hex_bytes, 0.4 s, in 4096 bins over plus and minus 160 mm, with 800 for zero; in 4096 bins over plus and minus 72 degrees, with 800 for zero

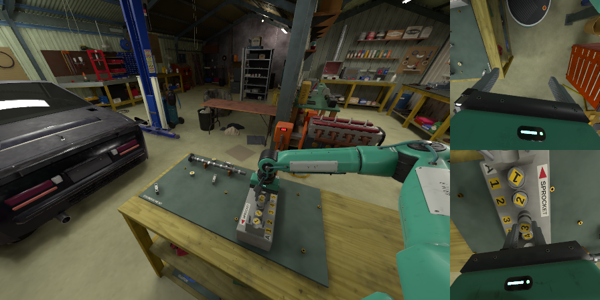R 161 531 446, 0 100 1, -93 0 36, 29. L -374 101 141, 0 100 -1, -64 0 -77, 110. Base. Head -16 32. Camera 675, 0 53 85, 100 0 0

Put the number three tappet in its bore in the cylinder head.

802806831800800800FF9800800800800800800000800800800800800
